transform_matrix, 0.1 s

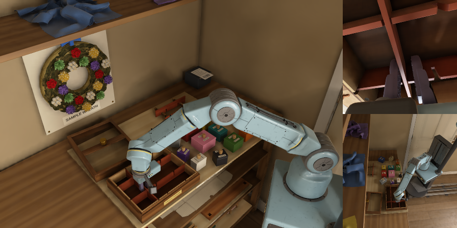R 642 250 54, 2 -2 -100, -44 -90 1, 16. Camera 243 956 1015, 29 -74 -60, -93 -37 0
matrix: 0.897 -0.442 0.018 0.642 -0.441 -0.897 -0.019 0.250 0.025 0.010 -1.000 0.054; gripper: 0.016

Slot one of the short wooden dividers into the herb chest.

matrix: 0.898 -0.440 0.018 0.642 -0.440 -0.898 -0.020 0.251 0.024 0.010 -1.000 0.059
